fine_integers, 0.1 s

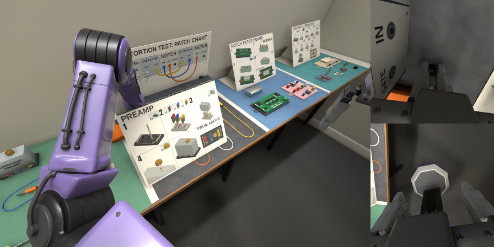R 477 -107 384, 0 0 -100, 0 -100 0, 94. L 424 549 19, 5 10 -99, -37 -92 -11, 15. Base. Head 36 46. Camera 116 48 622, 56 41 -72, 59 -81 0
47689,-10677,38437,31414,-24,7,9400,42428,54918,1915,-29746,5816,-399,1484,0,0,0,6266,7994

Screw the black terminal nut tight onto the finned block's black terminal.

47679,-10704,38440,31416,-25,14,9400,42279,54812,4393,-29742,5815,-398,0,1,0,-1,6263,7993
